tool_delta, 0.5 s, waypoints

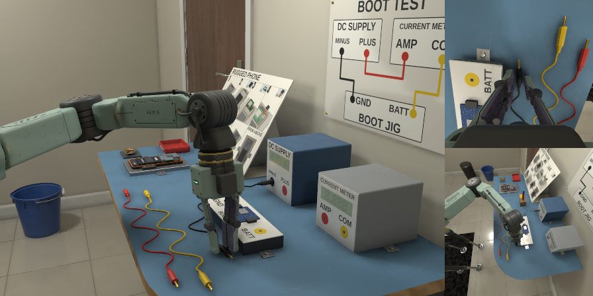R -5 387 721, 6 99 -12, -89 0 -45, 20. Base. Camera 408, 0 27 96, 100 1 0

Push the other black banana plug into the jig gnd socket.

R500500501500500500480 B500500500
